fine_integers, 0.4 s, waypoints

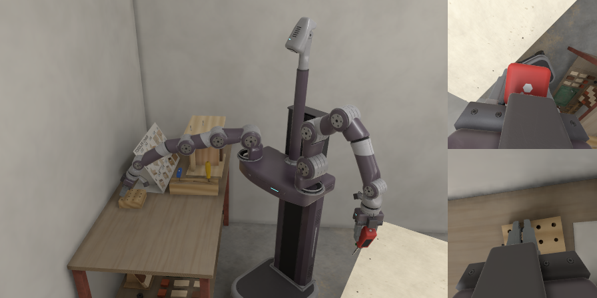R 577 -632 827, 37 -33 -87, -67 -74 0, 8. L 90 479 987, 0 0 -100, 77 -64 0, 46. Base. Camera 1185 944 1908, -57 -68 -45, -77 64 0
57700,-63210,82727,26783,-10294,7188,830,9005,47923,98733,28418,13384,30,4575,0,0,0

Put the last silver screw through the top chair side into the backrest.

57331,-63293,98583,26745,-10335,7147,23,8990,47931,98833,28422,13387,47,3580,-10,-9,-1
